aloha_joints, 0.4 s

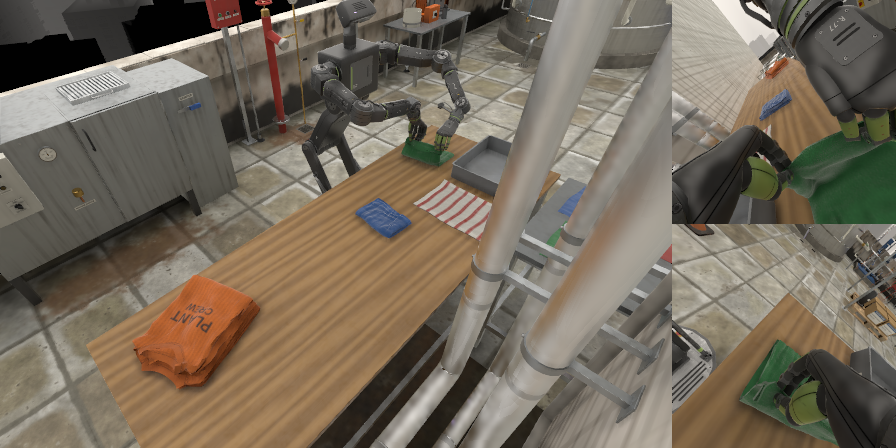R joints 80 13 -97 93 85 -57 -12, 398 72 101, 0 -21 -98, -3 98 -21, 3, tips 17 41 122, 21 59 125, 4 59 126, -13 54 122, -28 54 109. L joints 88 30 -115 66 -25 47 95, 550 81 113, -1 -21 -98, -6 98 -21, 2, tips 15 -41 123, 19 -59 126, 4 -58 126, -13 -50 122, -27 -52 109. Torso joints 462. Base. Camera 1356 -1382 1113, -54 49 -68, 70 71 -4
[1.531, 0.517, -1.999, 1.145, -0.441, 0.821, 1.660, 0.02, 0.015, -0.041, 0.123, 0.019, -0.059, 0.126, 0.004, -0.058, 0.126, -0.013, -0.050, 0.122, -0.027, -0.052, 0.109, 1.398, 0.227, -1.695, 1.624, 1.478, -0.996, -0.207, 0.03, 0.017, 0.041, 0.122, 0.021, 0.059, 0.125, 0.004, 0.059, 0.126, -0.013, 0.054, 0.122, -0.028, 0.054, 0.109, 0.462, 0.000, 0.000, 0.000]

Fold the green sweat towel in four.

[1.394, 0.607, -1.879, 1.050, -0.349, 0.945, 1.460, 0.00, 0.019, -0.068, 0.110, 0.020, -0.039, 0.118, 0.005, -0.047, 0.122, -0.013, -0.049, 0.122, -0.027, -0.052, 0.109, 1.420, 0.016, -1.751, 1.435, 1.493, -1.082, -0.169, 0.00, 0.019, 0.065, 0.111, 0.019, 0.041, 0.118, 0.004, 0.049, 0.122, -0.012, 0.052, 0.122, -0.028, 0.054, 0.109, 0.461, 0.000, 0.000, 0.000]
